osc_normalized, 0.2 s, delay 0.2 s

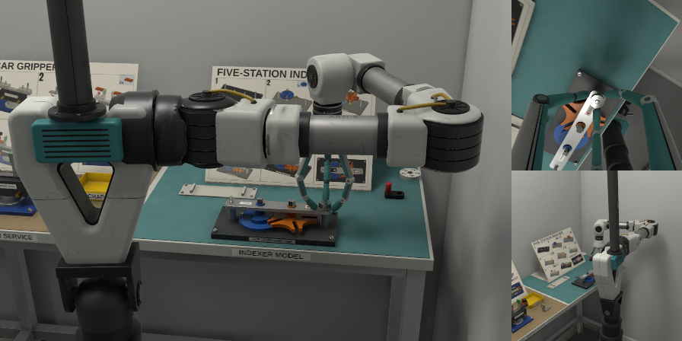R 290 -435 71, 0 0 -100, -98 18 0, 34, tips 0 -23 199, 20 12 200, -20 11 199. Base. Camera -999 -286 766, 90 0 -43, -1 -100 -2

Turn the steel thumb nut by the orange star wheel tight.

[0.003, -0.003, 0.004, 0.000, 0.001, 0.039, 0.67, 0.000, 0.017, 0.000, -0.026, -0.016, 0.000, 0.017, -0.010, 0.000, 0.000, 0.000, 0.000]
